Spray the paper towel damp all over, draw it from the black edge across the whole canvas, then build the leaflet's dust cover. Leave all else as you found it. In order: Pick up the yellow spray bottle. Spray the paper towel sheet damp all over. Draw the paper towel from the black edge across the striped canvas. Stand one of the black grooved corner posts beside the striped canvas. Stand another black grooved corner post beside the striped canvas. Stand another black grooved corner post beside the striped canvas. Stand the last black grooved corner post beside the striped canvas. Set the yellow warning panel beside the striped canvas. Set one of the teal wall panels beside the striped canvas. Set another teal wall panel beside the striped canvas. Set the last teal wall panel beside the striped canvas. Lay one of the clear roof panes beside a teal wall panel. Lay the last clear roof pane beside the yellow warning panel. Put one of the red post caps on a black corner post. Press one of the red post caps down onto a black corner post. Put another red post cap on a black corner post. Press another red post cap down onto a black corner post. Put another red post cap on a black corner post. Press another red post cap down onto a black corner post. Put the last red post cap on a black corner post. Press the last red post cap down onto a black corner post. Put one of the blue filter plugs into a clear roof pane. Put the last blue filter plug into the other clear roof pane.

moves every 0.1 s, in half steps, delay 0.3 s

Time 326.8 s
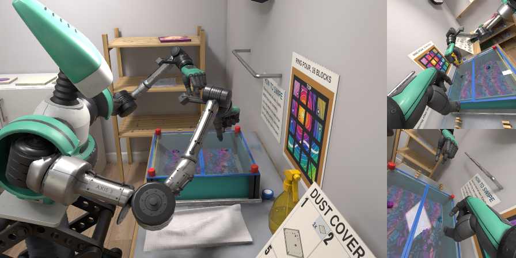C523 R521605482509597521528477593017t515525624i515569626m506544574r490540566l479539560e474611392 L502593545515593465463538585031t514485625i515421625m507457574r490459566l479461559e425609588

R476516386511508498500 L566496394512504502500
R474516385511508498500e418514406 L566496396511504504500
R474516387508506499500 L566498396513504505500
R476516388509506498500 L566498396514504503500
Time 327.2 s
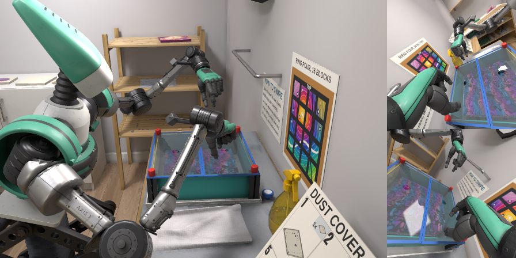C523 R516608459513595528532469590017t515525624i515569626m506544574r490540566l479539560e461618371 L516593523511596473465529589032t514485625i515421625m507457574r490459566l479461559e444606579

R476516386511508498500 L566498394512504502500
R474518385511508498500 L566500394512504502500
R474516385509506498500 L564508396512504502500
R476516388509506498500e402502470 L564518398514504503500
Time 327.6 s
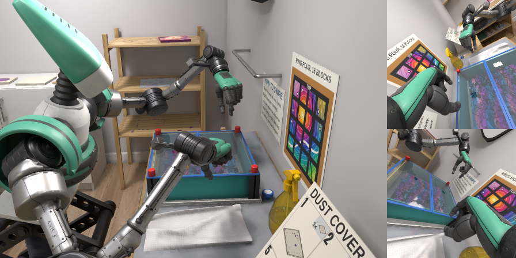C523 R511611439517593533535464586017t515525624i515569626m506544574r490540566l479539560e446619357 L528592505507598481467520592032t514485625i515421625m507457574r490459566l479461559e459603567

R477516394509508498500e418524493 L561536403511502504500
R479516403508506499500 L557554411512502502500
R485512426506504499500 L551574422510502502500
R491506452 L543586431508502501500
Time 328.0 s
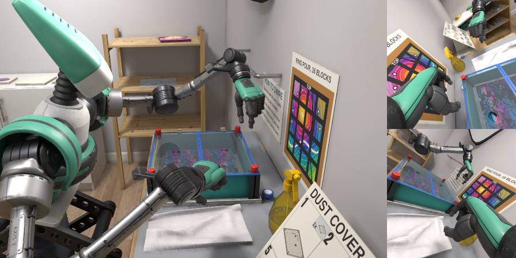C523 R505615414522590539539456581017t515525624i515569626m506544574r490540566l479539560e419620346 L542596481502600491470509595032t514485625i515421625m507457574r490459566l479461559e474593543

R495504473502502500500 L535592443506502501500
R497502485 L529586454506502501500
L522566467
R499500496 L512544478502502498500
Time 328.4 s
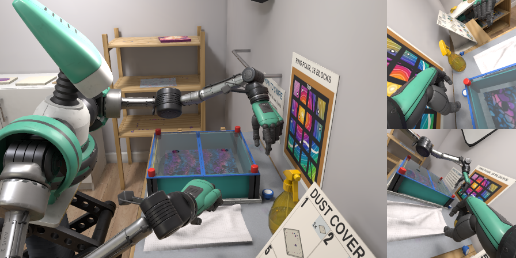C523 R503616403523588541540453579017t515525624i515569626m506544574r490540566l479539560e413625348 L551611468500600496472503596032t514485625i515421625m507457574r490459566l479461559e477592530

L506524487
L503512492
L502506498
L500502498
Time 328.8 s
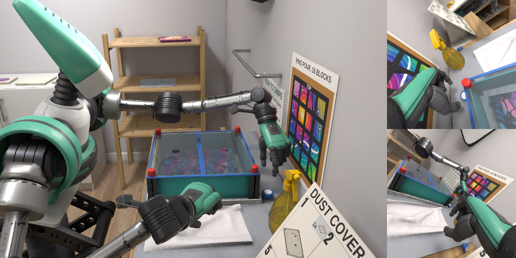C523 R503617401523588541541453578017t515525624i515569626m506544574r490540566l479539560e413626349 L554623462499600499473501596032t514485625i515421625m507457574r490459566l479461559e477593520

hold
hold
hold
hold
L500528500
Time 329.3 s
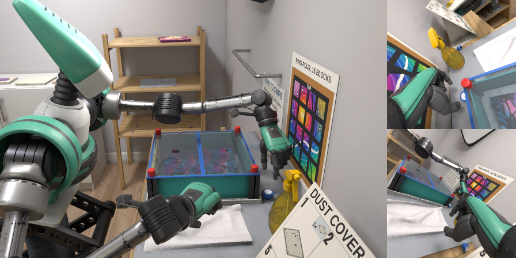C523 R503617401523588541541453578017t515525624i515569626m506544574r490540566l479539560e413626349 L555625461500600499473501596032t514485625i515421625m507457574r490459566l479461559e477593519

L500556500
L500572500
L500566500
R500498500 L500556502
L500540500500498500500
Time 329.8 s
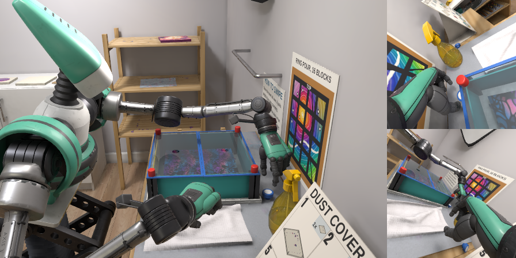C523 R503617401523588541541453578017t515525624i515569626m506544574r490540566l479539560e413626349 L555634461500600499473501596032t514485625i515421625m507457574r490459566l479461559e476598519

L498522500
L498506500500500500500
L500500500
hold
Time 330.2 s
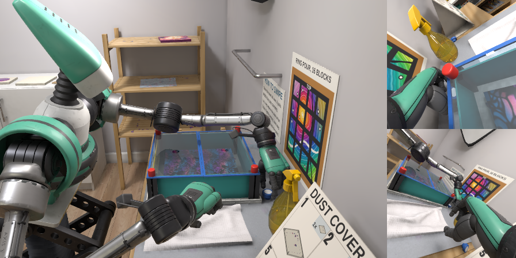C523 R503617401523588541541453578017t515525624i515569626m506544574r490540566l479539560e413625349 L555643461499600499472501596032t514485625i515421625m507457574r490459566l479461559e476602519

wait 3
Lt501495500i500505500
hold
Lt500495500i500505500
Lt500495500i500505500
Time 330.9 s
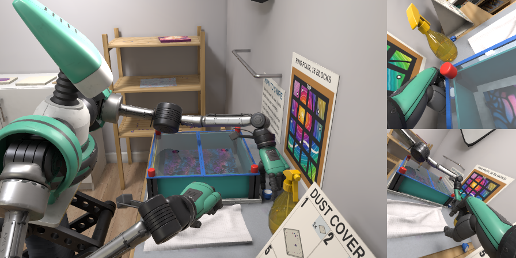C523 R503617401523588541541453578017t515525624i515569626m506544574r490540566l479539560e413625349 L555643460499600499472501596032t514485625i515421625m507457574r490459566l479461559e476602518

Lt500496500i500505500
Lt500495500i500505500
Lt500495500i500505500
Lt500499500i500501500
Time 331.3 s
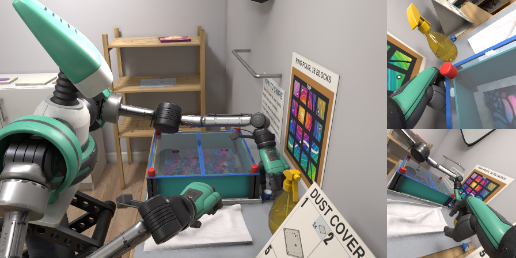C523 R503617401523588541541453578017t515525624i515569626m506544574r490540566l479539560e413625349 L555643460499600499472501596022t515479625i515428625m507457574r490459566l479461559e476602518

Lt500493498i501507498m500500499r500500499l500500499
Lt501486496i502514496m500500497r500500497l501500497
Lt501482495i502517495
Li502516496m500500497r500500497l501499497
Li502517496m500500497r500500497l501500498
Lm500500497l500500498
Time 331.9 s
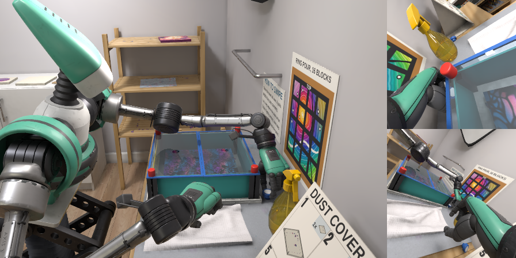C523 R503617401523588541541453578017t515525624i515569626m506544574r490540566l479539560e413625349 L555643460499600499472501596017t515476624i515431625m507457572r490459564l479461557e476602518

Lm500500497r500500497l500500498
hold
Lm500500497r499499497l500499498
L500484502e503486505
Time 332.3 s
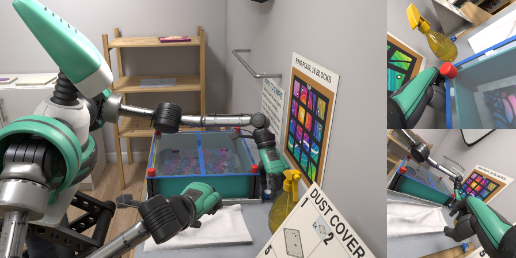C523 R503617401523588541541453578017t515525624i515569626m506544574r490540566l479539560e413625349 L555643460499600499472501596017t515475624i515431625m507457568r491460560l479461554e476602518

L500456500m500500497l500499498
L500430502
L498420500m500499498r500499499l500499499
L500414502
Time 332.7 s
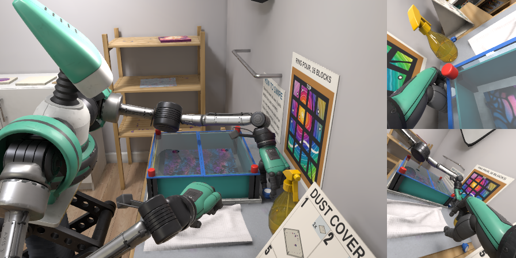C523 R503617401523588541541453578017t515525624i515569626m506544574r490540566l479539560e413625349 L555639461499600499472501596017t515475624i515431625m507457565r490459557l479460552e476599519

L500414500
L490418510500496500500i503517495m500499499r500499499
L475422528500488500500
L458438551502480500500
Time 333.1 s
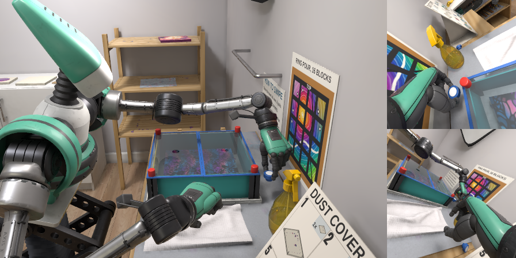C523 R503617401523588541541453578017t515525624i515569626m506544574r490540566l479539560e413625349 L555624461500600499472501596017t515475624i515431625m507456563r490458557l478459551e477593519

L445460569502474500500e481536612
L433480577500468500500e470540620
L425494586500464502500e456542620
L420500591502462502500e446538614
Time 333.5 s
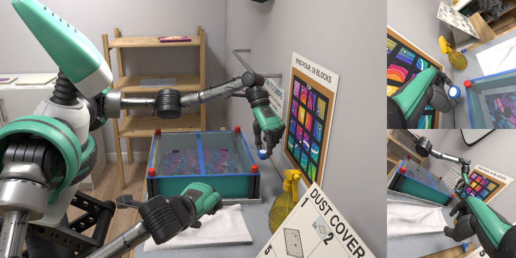C523 R503617401523588541541453578017t515525624i515569626m506544574r490540566l479539560e413625349 L549610468500600500463500593017t515475624i515431625m507455562r490457556l478459551e477592528

L420514591502464500500e438534606
L428524582502466500500
L451530556502476502500
L474534530500488502500
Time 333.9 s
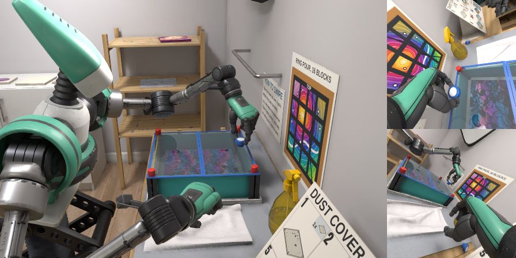C523 R503617401523588541541453578017t515525624i515569626m506544574r490540566l479539560e413626349 L532609489502600501437500578017t515476624i515431625m507455562r490457556l478459551e465603559

L492528513500496502500
L495518507502498502500
hold
L498502502
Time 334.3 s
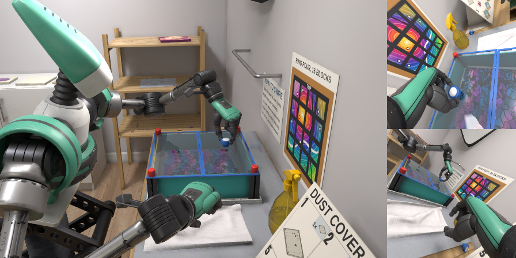C523 R503617401523588541541453578017t515525624i515569626m506544574r490540566l479539560e413625349 L525615497501600501428500570017t515476624i515431625m507455562r490457556l478459551e456606569

hold
hold
hold
L500502500497500495500
L498506502494500491500
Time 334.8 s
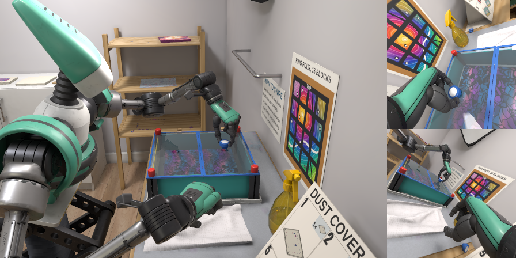C523 R503617401523588541541453578017t515525624i515569626m506544574r490540566l479539560e413625349 L524617498500600502428499569017t515476624i515431625m507455562r490457556l478459551e456607569

L496508501493500493500
L498508502495500495500
L500510500
L500510500
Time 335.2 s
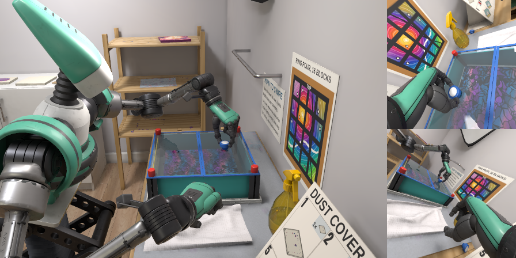C523 R503617401523588541541453578017t515525624i515569626m506544574r490540566l479539560e413625349 L524618498505600498428504569017t515476624i515431625m507455562r490457556l478459551e453608571

L500510500t502483496
L500510500
L500510500
L500510500
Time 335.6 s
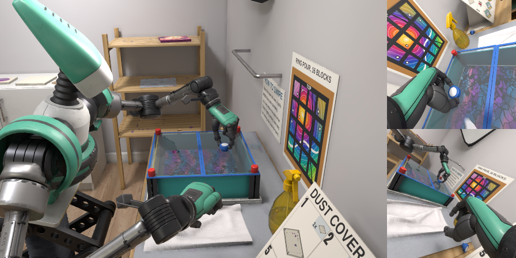C523 R503617401523588541541453578017t515525624i515569626m506544574r490540566l479539560e413625349 L524619498506600497428506569017t515476624i515431625m507455562r490457556l478459551e452609571

L500510500
L500500500
hold
hold
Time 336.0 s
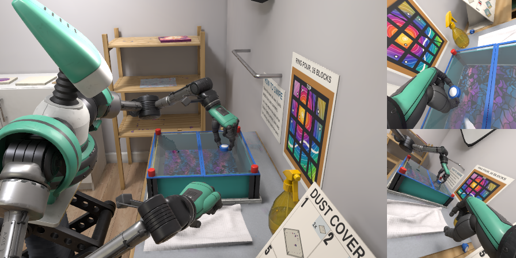C523 R503617401523588541541453578017t515525624i515569626m506544574r490540566l479539560e413625349 L524621498506600497428506569017t515476624i515432625m507455562r490457556l478459551e452610572

hold
hold
hold
Lt501487497i501512497
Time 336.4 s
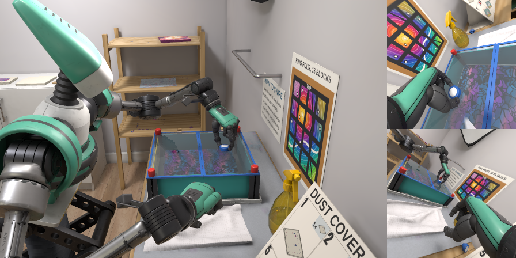C523 R503617401523588541541453578017t515525624i515569626m506544574r490540566l479539560e413625349 L524620498505600497428506569018t516476624i515432625m507455562r490457556l478459551e452610571

Lt500496499i500504499
Lt500501500i500499500
Lt500501500
Lt500502500i501499500
Lt500503500i500498500
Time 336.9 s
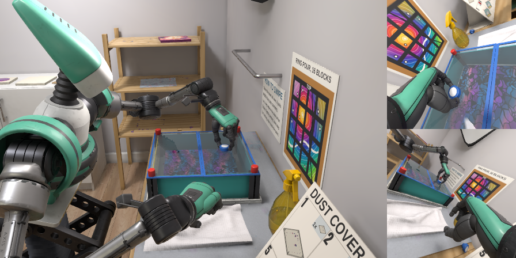C523 R503617401523588541541453578017t515525624i515569626m506544574r490540566l479539560e413625349 L524620498505600497428506569019t516476624i515431625m507455562r490457556l478459551e452610571

Lt500507500i500495500m500501502r500501501l500501501
Lt500507500i500494500m500501506r500503503l501502503
Lt500507500i500496500r500502506l501502505
Lm500500506r500501504l500501503
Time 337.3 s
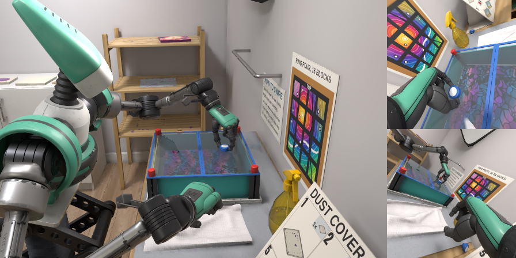C523 R503617401523588541541453578017t515525624i515569626m506544574r490540566l479539560e413625349 L524620498505600497428506569021t516478624i516429625m507455562r490457556l478459551e452610571

Lt499504500m499500506r500500503l500500502
Lr500500502l500500502
Lm500500503r500500502
Lt500501501r500500502
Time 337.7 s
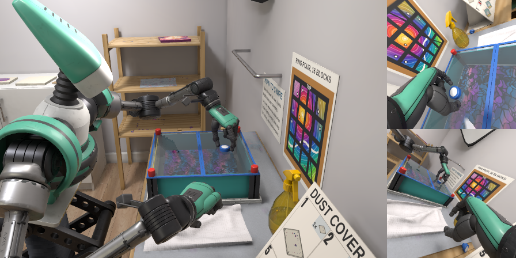C523 R503617401523588541541453578017t515525624i515569626m506544574r490540566l479539560e413625349 L524620498505600497428506569030t515484624i515423625m507456570r490460561l478461555e452610571

Lr500500502l501500502
R500498500 L498498502t500500501r500500502
R498488500e503500507 L498488502t500499500r500500502e497496495
R498470500500500498500e506492513 L498472500l500500501e494484491
R496454501e507476518 L498452500500500498500t500498500e492468486
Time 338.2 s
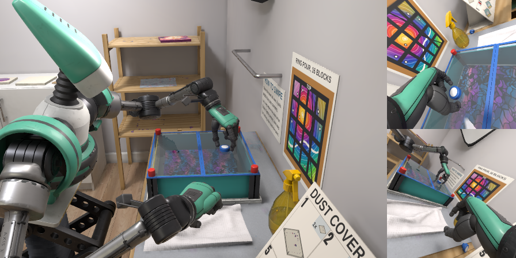C523 R503617401523588541541453578017t515525624i515569626m506544574r490540566l479539560e413625349 L524620498505600497428506569031t515485625i515423625m507456574r490460564l479461558e452610571

R496446501e507466516 L496444499e491458484
R498446502e506458511 L498444500t500499500e491456484
R500450500e504458509 L500452500m500500501e490456486
R500458500e501460508 L500460500e488458490
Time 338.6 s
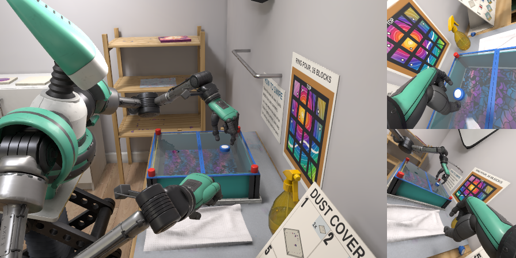C523 R503609401524588541540452578017t515525624i515569626m506544574r490540566l479539560e414623351 L524613498506600497428506569030t515484625i515423625m507456574r490460566l479461559e451606570

R500462500e498460510 L500464500e488460490
R500462500e498458510 L500462500e488460490
R500458500e501458508 L500458500e490458488
R502462500e501460508 L500462500e490462488
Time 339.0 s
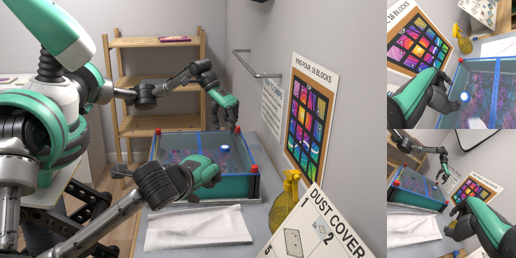C523 R503598401524588541540452578017t515525624i515569626m506544574r490540566l479539560e415613353 L524602498506600497428506569029t515483625i515423625m507456574r490460566l479461559e449595566

R502466500e500462510 L502468500e490464488
R502476502e496464511 L502478500e488468488
R502490500500500502500e496480509 L500490500500500502500e492484488
Re501496506 L500502502
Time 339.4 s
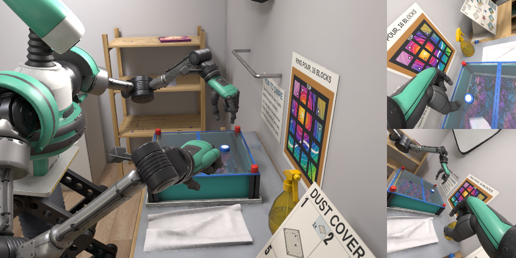C523 R503591401524588541540452578017t515525624i515569626m506544574r490540566l479539560e415606355 L524595498506600497428506569029t515483625i515423625m507456574r490460566l479461559e447588564

hold
hold
R500496500
R498498500t500498500i500502500
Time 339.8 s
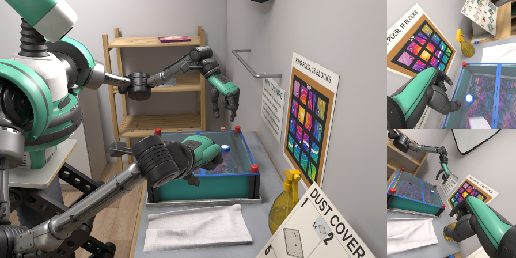C523 R503589401523588541541453578017t515525624i515569626m506544574r490540566l479539560e414602357 L524593498505600497428505569029t515483625i515423625m507456574r490460566l479461559e446585562

R504512501494512501500t500492500i500508500 L490496519498504498500
R516530501487526504500t500492500 L481498545496510497500
R524544504483538505500 L472500574492518497500
R530554505479546506500 L465500593491522494500
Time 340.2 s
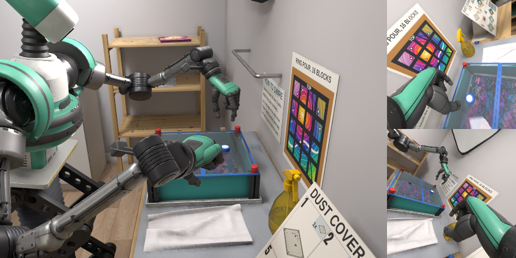C523 R504590401524589539544454577020t515522624i515572626m506544574r490540566l479539560e414602357 L524593499505600497429506570029t515483625i515423625m507456574r490460566l479461559e445585563

R532562504477552506500 L461500603489524494500
R534566502475554505500 L460500605489524494500
R536566503475554505500e510510512 L461500603489524496500
R538564503477554506500e526522527 L463500603491526496500
